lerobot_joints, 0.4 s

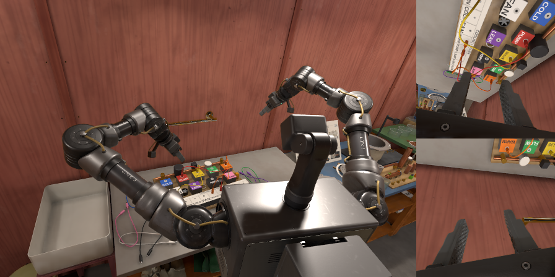R joints 126 23 -111 65 -63 26 106, 716 -204 436, 46 30 -83, -57 82 -2, 51. L joints 126 54 -113 113 -56 23 95, 525 261 312, 23 -46 -85, 89 45 0, 40. Torso joints 720. Camera -329 333 922, 84 -19 -51, -18 -98 7
{"right_j1.pos": 126.1, "right_j2.pos": 23.2, "right_j3.pos": -111.0, "right_j4.pos": 64.7, "right_j5.pos": -63.2, "right_j6.pos": 26.0, "right_j7.pos": 106.1, "right_grip.pos": 46, "left_j1.pos": 126.5, "left_j2.pos": 54.5, "left_j3.pos": -112.6, "left_j4.pos": 113.0, "left_j5.pos": -55.6, "left_j6.pos": 23.1, "left_j7.pos": 94.7, "left_grip.pos": 36, "t1.pos": 719.9}

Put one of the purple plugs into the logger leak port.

{"right_j1.pos": 123.0, "right_j2.pos": 29.2, "right_j3.pos": -116.8, "right_j4.pos": 73.8, "right_j5.pos": -62.5, "right_j6.pos": 27.8, "right_j7.pos": 98.5, "right_grip.pos": 81, "left_j1.pos": 126.5, "left_j2.pos": 54.4, "left_j3.pos": -112.6, "left_j4.pos": 112.9, "left_j5.pos": -55.7, "left_j6.pos": 23.2, "left_j7.pos": 94.7, "left_grip.pos": 36, "t1.pos": 719.2}
